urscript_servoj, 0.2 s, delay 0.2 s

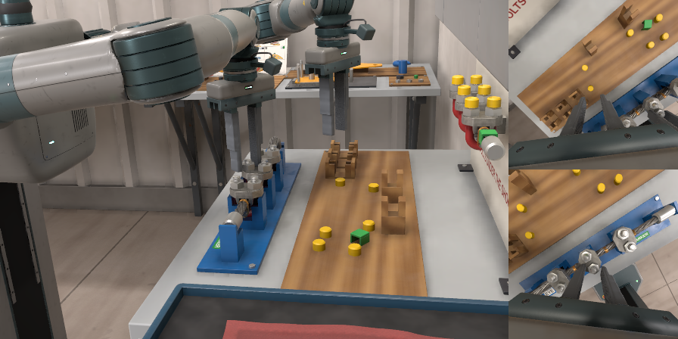R joints 99 14 -89 109 -81 90 -48, 498 29 91, 0 0 -100, -61 -80 0, 37. L joints 97 30 -83 89 -85 100 -147, 656 153 131, 1 0 -100, -45 -89 0, 35. Torso joints 612. Camera 818 -1006 447, -27 91 -33, 96 26 -6
servoj([1.7257, 0.2414, -1.5522, 1.8951, -1.4151, 1.5743, -0.8354]) # right
rq_move(182) # right
servoj([1.6855, 0.5177, -1.4442, 1.5493, -1.4815, 1.7481, -2.5598]) # left
rq_move(185) # left
set_torso([0.612])

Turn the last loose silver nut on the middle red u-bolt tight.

servoj([1.6840, 0.2508, -1.5036, 1.9031, -1.4379, 1.6249, -1.8415]) # right
rq_move(172) # right
